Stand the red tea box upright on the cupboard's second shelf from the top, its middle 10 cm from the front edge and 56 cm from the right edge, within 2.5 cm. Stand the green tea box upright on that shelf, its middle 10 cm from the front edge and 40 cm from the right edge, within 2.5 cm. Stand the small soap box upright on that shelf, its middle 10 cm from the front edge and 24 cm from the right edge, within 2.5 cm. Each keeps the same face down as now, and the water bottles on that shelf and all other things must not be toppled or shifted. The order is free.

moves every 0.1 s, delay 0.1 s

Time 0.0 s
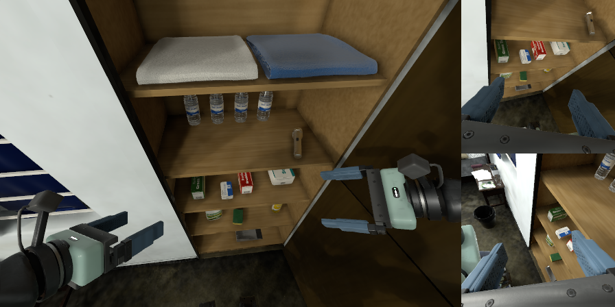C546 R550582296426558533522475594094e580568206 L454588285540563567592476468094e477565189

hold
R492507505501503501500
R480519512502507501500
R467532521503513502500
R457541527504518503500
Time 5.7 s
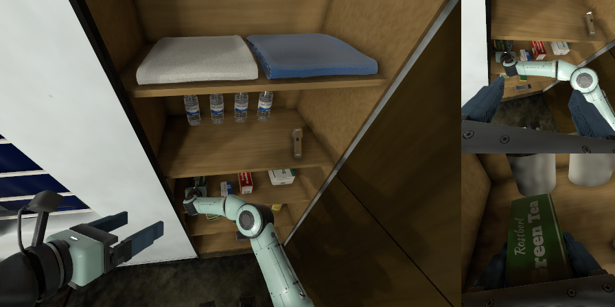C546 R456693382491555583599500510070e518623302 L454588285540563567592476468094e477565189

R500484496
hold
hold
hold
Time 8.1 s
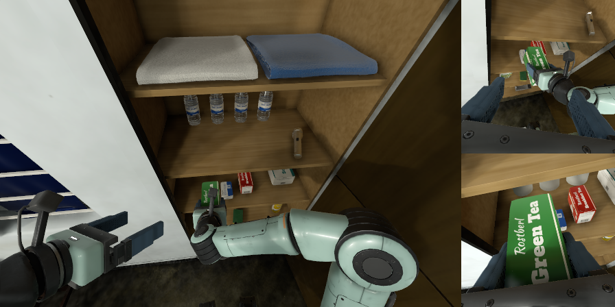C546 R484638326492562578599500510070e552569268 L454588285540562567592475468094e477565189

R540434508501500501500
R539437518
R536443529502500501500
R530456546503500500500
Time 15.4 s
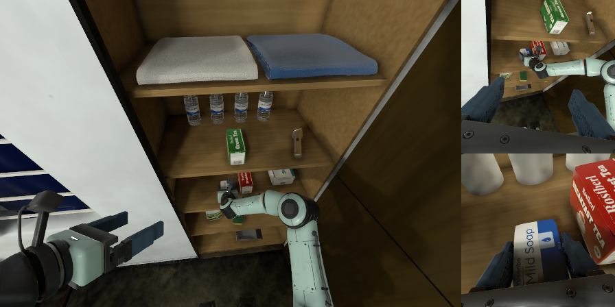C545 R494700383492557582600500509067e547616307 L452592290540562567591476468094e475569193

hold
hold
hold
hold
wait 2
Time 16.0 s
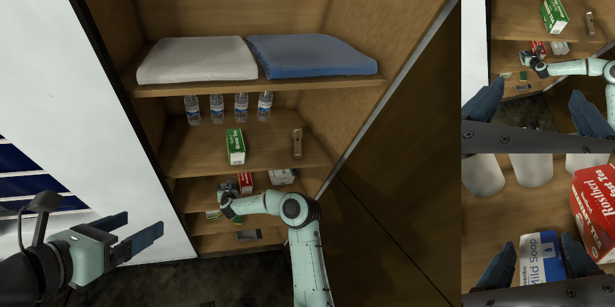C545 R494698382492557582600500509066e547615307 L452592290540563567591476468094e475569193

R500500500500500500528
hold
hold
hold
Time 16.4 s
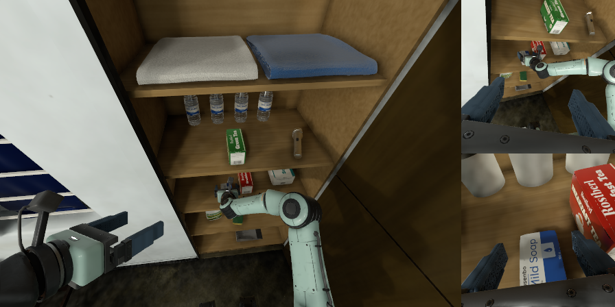C545 R494698382492557582600500509094e547615307 L452592290540563567591476468094e475569193

R500505500
R500513499
R501520498
R501522498
R500517498
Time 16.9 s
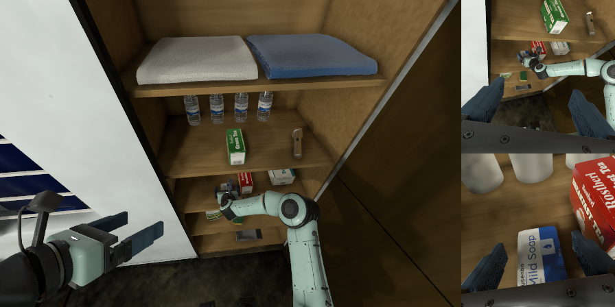C545 R494703382492557582600500509094e547618308 L452592290540563567591476468094e475569193

hold
hold
hold
R500501500500499500469
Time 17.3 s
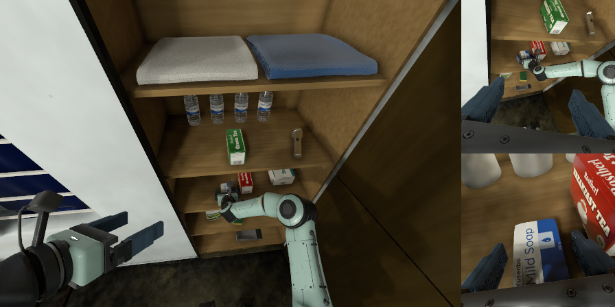C545 R494705381492557582600500509094e546620308 L452592290540562567591476468094e475569193

hold
hold
hold
R500497499
R500493499500500500496
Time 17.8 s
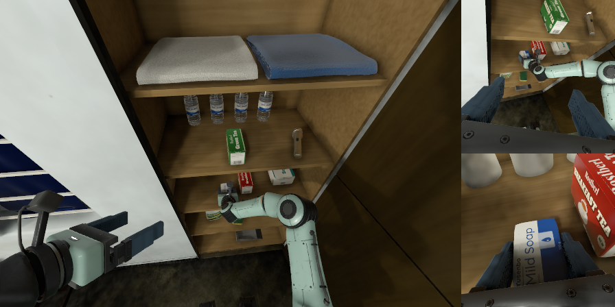C545 R494705381492557582599500510066e547620308 L452592290540562567591476468094e475569193

R501486498
R500478496
R501478495
R500484496
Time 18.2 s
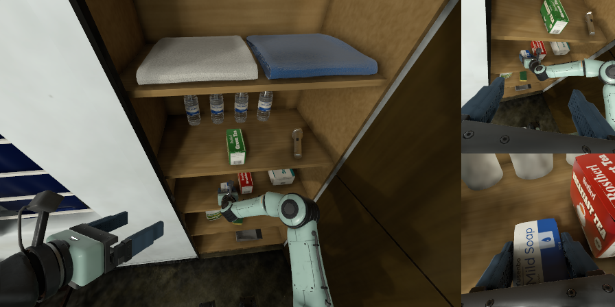C545 R494702381492557582599500510066e547618307 L452592290540563567591476468094e475569193

hold
hold
hold
hold
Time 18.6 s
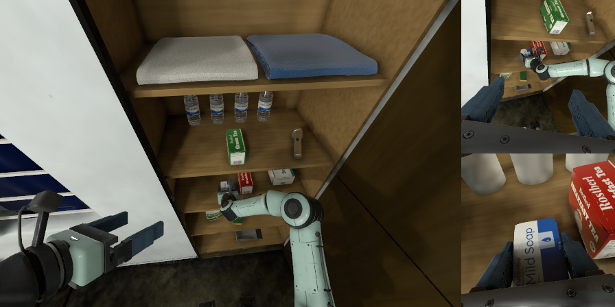C545 R494699380492557582599500510066e548614306 L452592290540563567591476468094e475569193

R502492483499500500500
R505485466
R507477447498500500500
R510472438497501500500
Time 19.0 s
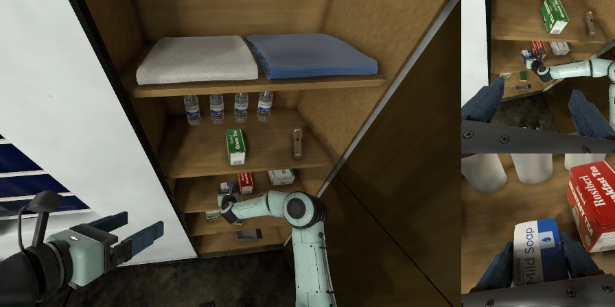C545 R495695372491558581599500510066e550610304 L452592290540563567591476468094e475569193

R513466435497501499500
R517461437497501499500
R522454443497500499500
R528449450
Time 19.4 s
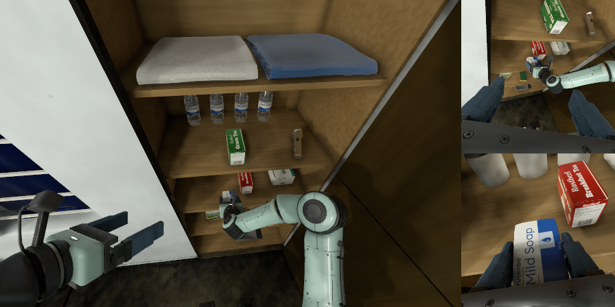C545 R499684354492560580600500510066e555595295 L452592290540563567591475468094e475569193

R533443461497500500500
R537439471
R539436483
R541435491
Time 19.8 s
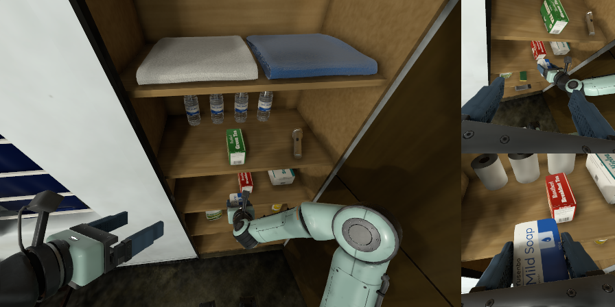C545 R508669344492562578600500510066e560582281 L452592290540563567591475468094e475569193

R542435498499500499500
R543435502
R542434504
R542433505
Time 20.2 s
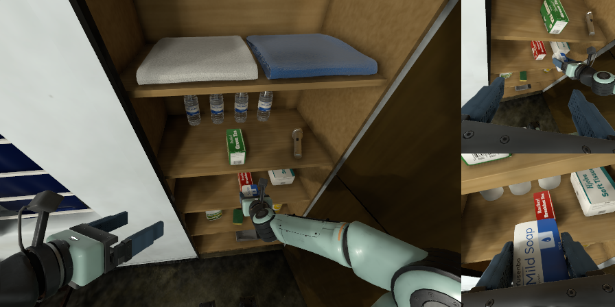C545 R522648343493563577600499510066e564567250 L452592290540563567591475468094e475569193

R541433509
R541435515501500501500
R537443529502500501500
R533453544
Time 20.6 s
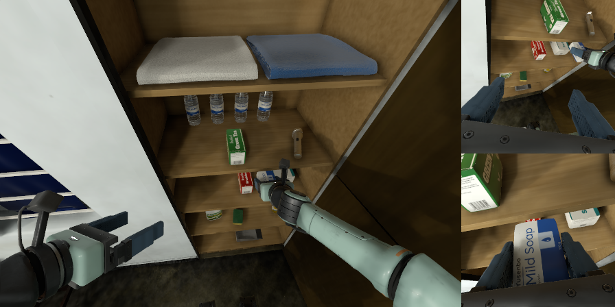C545 R533630346493563577600500509066e564565238 L452592290540562567591475468094e475569193

R526470558503499500500
R519484568503499500500
R513496572504500500500
R509503573504500500500
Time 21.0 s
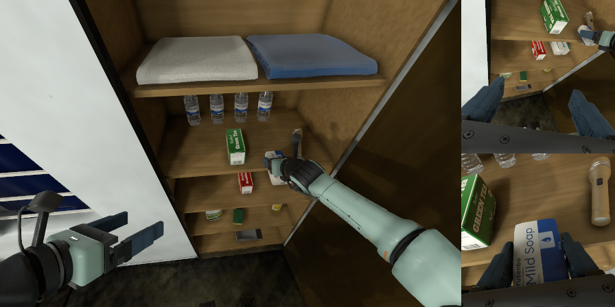C545 R542621365492561579600500510066e566567249 L452592290540562567591476468094e475569193

R506508567504500500500
R505513560
R503518547503500500500
R502522535
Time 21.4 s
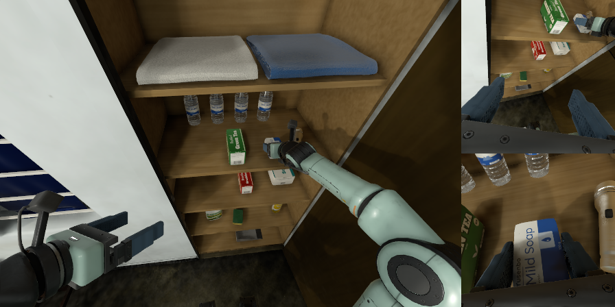C545 R543623382492558581600500510066e566572262 L452592290540562567591476468094e475569193

R501522523
R499520514500500500528
R499514507500500500500
R500509503
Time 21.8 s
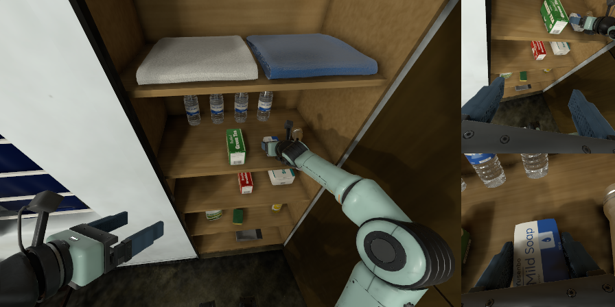C545 R544629390492557582600500510083e565576271 L452592290540563567591476468094e475569193

hold
hold
hold
hold
hold
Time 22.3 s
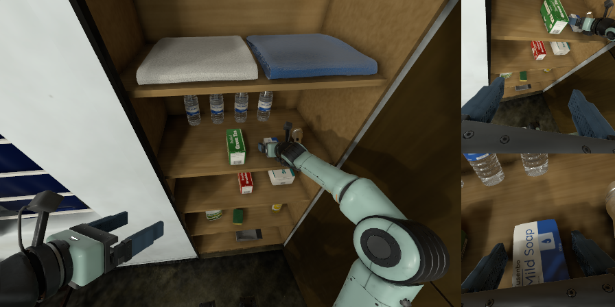C545 R544631391492557582600500510094e565577272 L452592290540563567591476468094e475569193

hold
R501497482499500500500
R503493463498500500500
R506488443497500500500
R507485432497500500500
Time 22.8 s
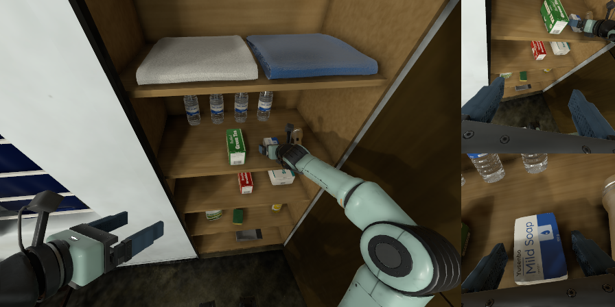C545 R544630385492558581600500510094e565575269 L452592290540563567591475468094e475569193

R508485426497500499500
R506488425496500499500
R501501427
R496516433497500500500
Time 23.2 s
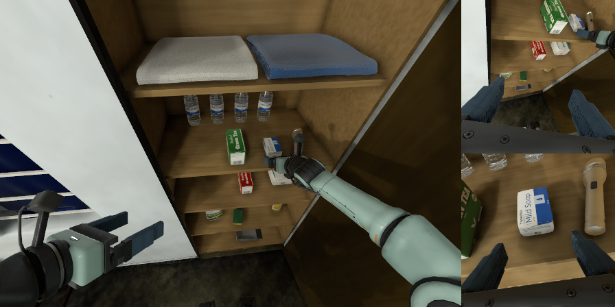C545 R546625361493561579600500509094e567566245 L452592290540563567591476468094e475569193

R492527451
R490531469
R489532485
R489533492
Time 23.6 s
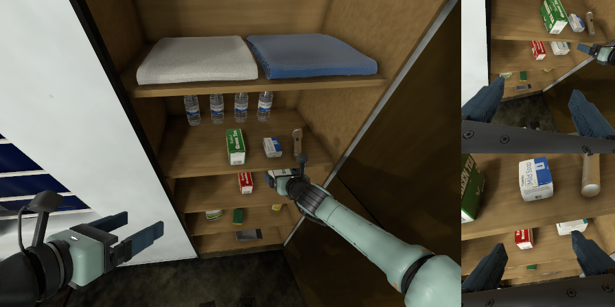C545 R544632349493562578600500509094e565565237 L452592290540563567591476468094e475569193

R488535495
R487537497
R485539499
R484540501501500500500
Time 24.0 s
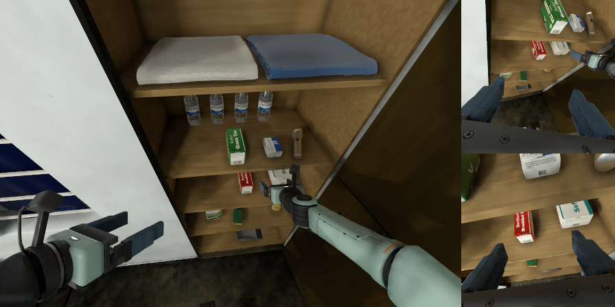C545 R541642347493562578600500509094e564565240 L452592290540562567591476468094e475569193

R482548504502500500500
R478557506503500500500
R475564510504499501500
R472568514505499501500
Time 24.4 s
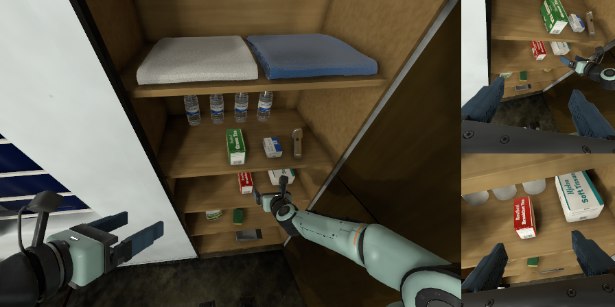C545 R535660349493561579600499509094e567570259 L452592290540562567591476468094e475569193

R472566521505499502500
R472564528504500501500
R474553541503500501500
R477541553
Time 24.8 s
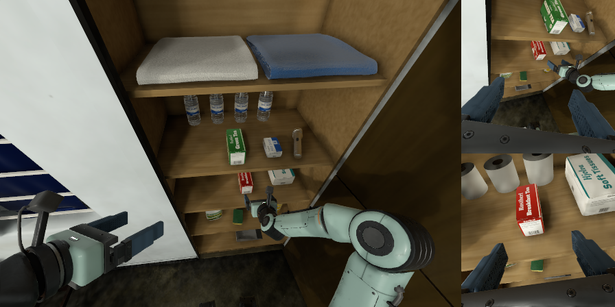C545 R528677355492558581600500510094e567581277 L452592290540562567591476468094e475569193

R482525563
R487513568
R491504564
R494500555
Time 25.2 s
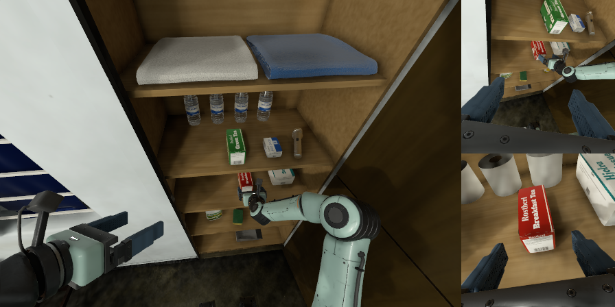C545 R522686376492557582600500509094e562596294 L452592290540562567591476468094e475569193

R495498539
hold
hold
hold
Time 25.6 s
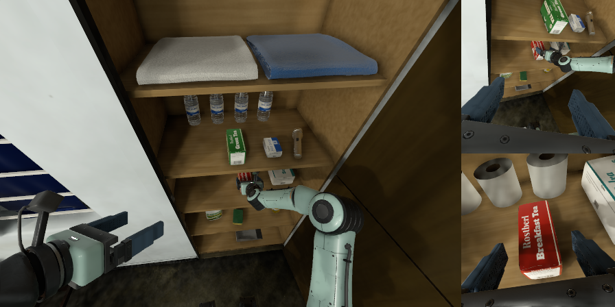C545 R521686385492557582600500509094e560599297 L452592290540563567591476468094e475569193

hold
hold
R499511508
R497522516
R497531522
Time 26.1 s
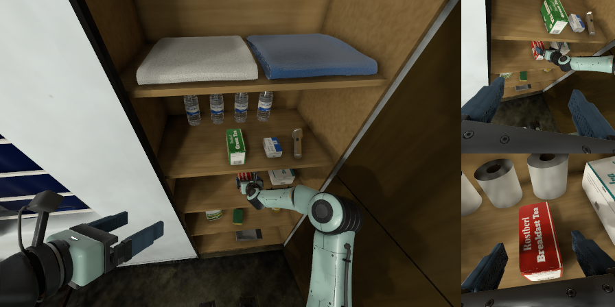C545 R521686386492557582600500510094e560600297 L452592290540562567591476468094e475569193

R497532523500500500488
R498528520
R498522515
R499514509
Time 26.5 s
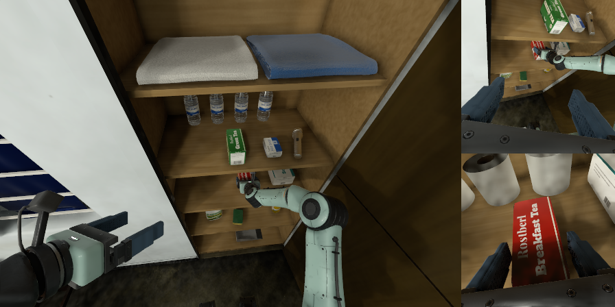C545 R520695392492557582600500509082e558609302 L452592290540563567591476468094e475569193

hold
R500503502
R500501501500500500485
hold
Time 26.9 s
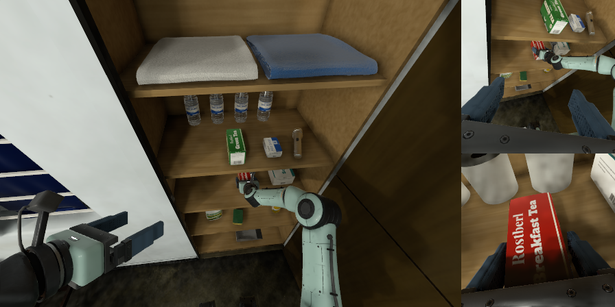C545 R520698395492557582600500510082e557613304 L452592290540562567591476468094e475569193

R500500500
hold
R500499500
R500495500
R500490499
R500482497
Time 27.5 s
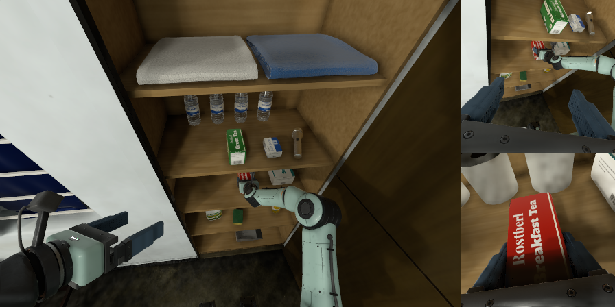C545 R520698395492557582600500509070e557612304 L452592290540563567591476468094e475569193

R500477495
R500480495
hold
hold
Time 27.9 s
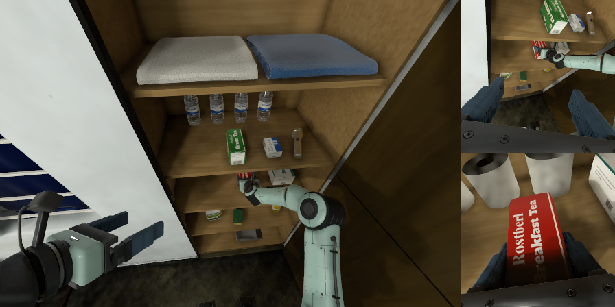C545 R520692393492557582600500510070e557607302 L452592290540562567591476468094e475569193

hold
hold
R502494482500500500506
R504489463
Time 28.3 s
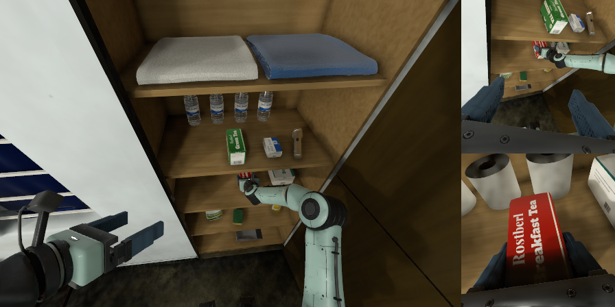C545 R520691393492557582600500510070e558606301 L452592290540563567591476468094e475569193

R505484443499500500500
R505482432498500500500
R506482426497500500500
R505481424496500500500
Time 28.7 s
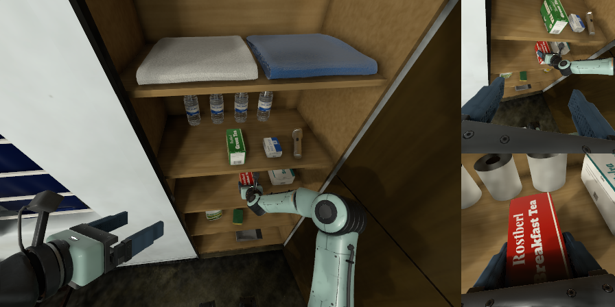C545 R521687377492558581600500509070e561599296 L452592290540563567591476468094e475569193

R503479424495500499500
R500475425495500499500
R495468429495501499500
R488460435495501499500
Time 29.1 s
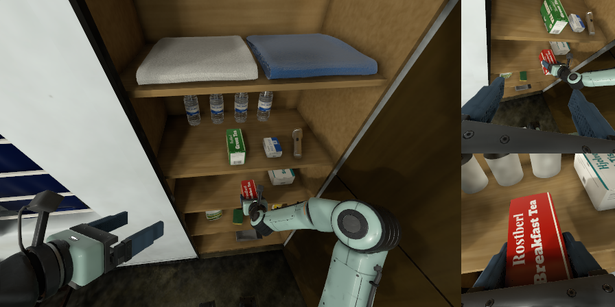C545 R521681355492561579600500509070e564587285 L452592290540563567591476468094e475569193

R480452445
R473445454496500500500
R466440466
R460437475
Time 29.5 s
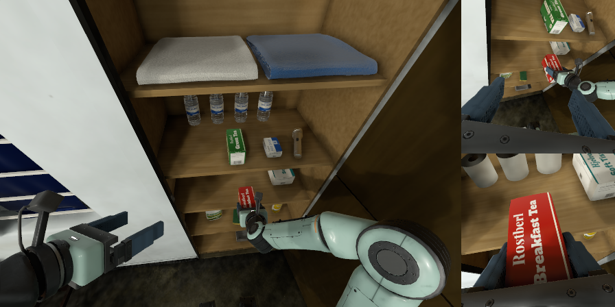C545 R515664337494565576600500509070e562572265 L452592290540563567591476468094e475569193

R456435483500499500500
R453435487
R453435490502499500500
R453435491
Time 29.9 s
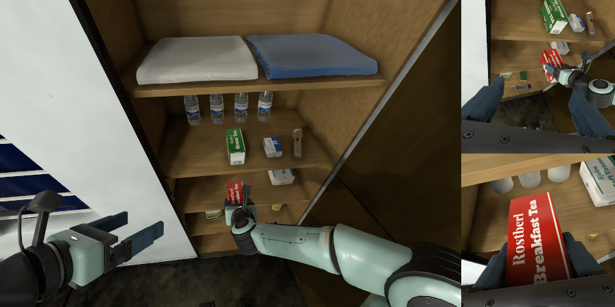C545 R501645333493565576600500509070e561568256 L452592290540563567591476468094e475569193

R453435492502500501500
R452436494
R451439502502499501500
R451444514502499500500
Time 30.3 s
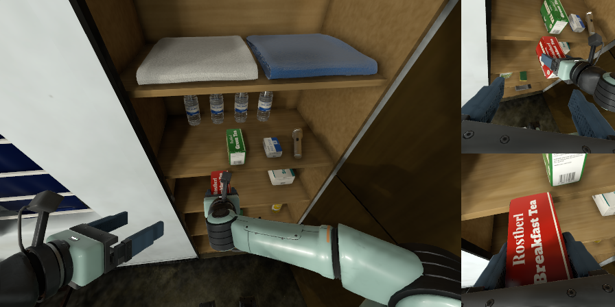C545 R489628331493564577600500509070e559567256 L452592290540563567591476468094e475569193

R454455532503499500500
R459468549504500500500
R466483562504500501500
R473494570505500501500
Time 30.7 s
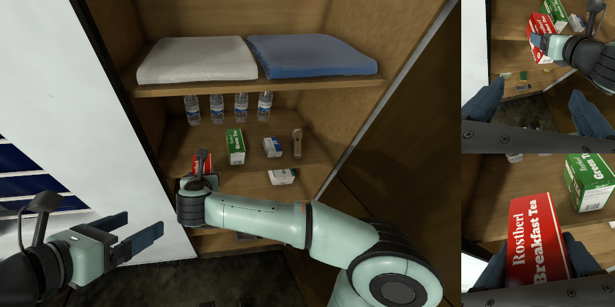C545 R475614341493562578600500510070e551570266 L452592290540562567591476468094e475569193

R478501574505500501500
R481505573505500501500
R483508568
R485511560504500501500
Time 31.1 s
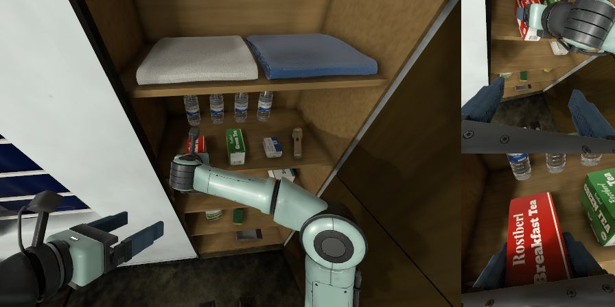C545 R468615365492558581600500509070e538580282 L452592290540563567592476468094e475569193

R488516548
R492520537502500500500
R495521524
R498519515501500500525
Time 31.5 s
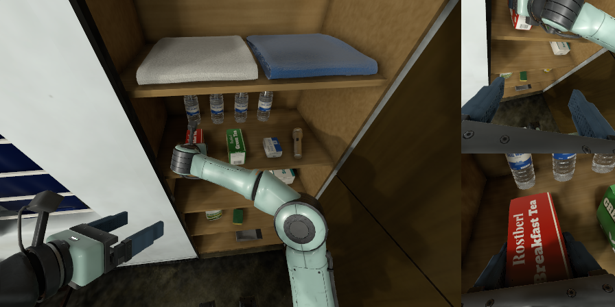C545 R464620377492557582600500509070e532587289 L452592290540563567591476468094e475569193

R499514508
hold
R500505502500500500500
R500502500
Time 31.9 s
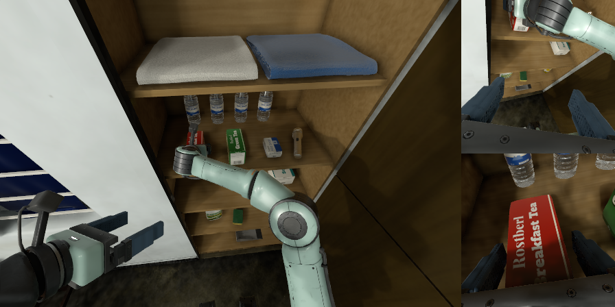C545 R464623379492556582600500509094e532588290 L452592290540562567591476468094e475569193

hold
hold
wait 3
R502494483
R504489465499500500500
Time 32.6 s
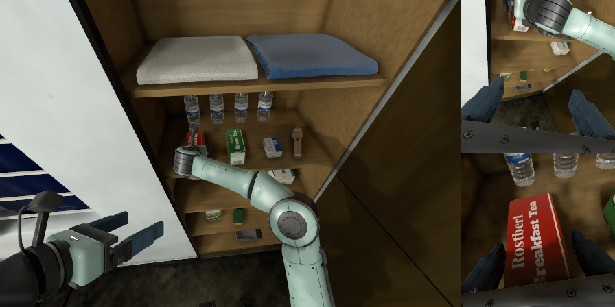C545 R464624379492556582600500509094e532588290 L452592290540563567591476468094e475569193

R507482445498500500500
R511480435497500500500
R521481433496500499500
R532483435495500499500
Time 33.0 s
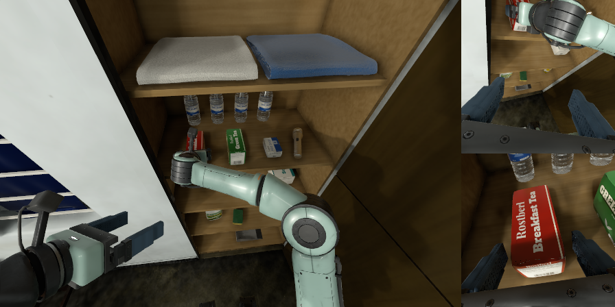C545 R466619364492558581600500510094e539579281 L452592290540562567591476468094e475569193

R543486442
R548489449496501499500
R545491458
R537494468
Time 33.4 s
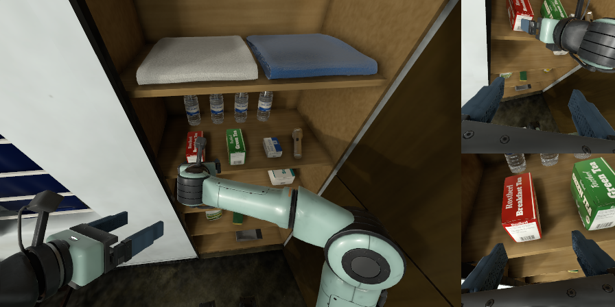C545 R476614348492560579599500510094e549572271 L452592290540562567591475468094e475569193

R524496480498500500500
hold
hold
hold
